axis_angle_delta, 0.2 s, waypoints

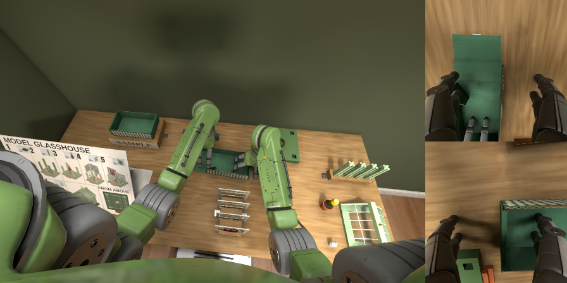R 428 -111 793, 1 1 -100, 3 100 1, 126, tips 19 -74 146, 18 74 146, -18 74 147, -18 -73 146. L 476 87 820, 0 0 -100, 100 -3 0, 126, tips 18 75 146, 18 -74 147, -18 -73 147, -18 74 147. Base. Head 8 60. Camera 95 9 1566, 49 7 -87, 14 -99 0

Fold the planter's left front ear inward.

right position: -0.2 -0.1 -0.9; rotation: -0.97 0.16 -0.16 2.4; gripper: 11.7; thumb: 0.0 0.1 0.1; index: 0.0 -0.6 0.2; middle: 0.0 -0.3 0.2; ring: 0.0 0.0 0.1
left position: 0.0 -1.8 0.0; rotation: -0.29 0.04 0.96 0.2; thumb: 0.0 -0.1 0.0; index: 0.0 0.0 0.0; middle: 0.0 0.0 0.0; ring: 0.0 0.1 0.0
base: 0.0 0.0 0.0
head: 0.0 -0.2
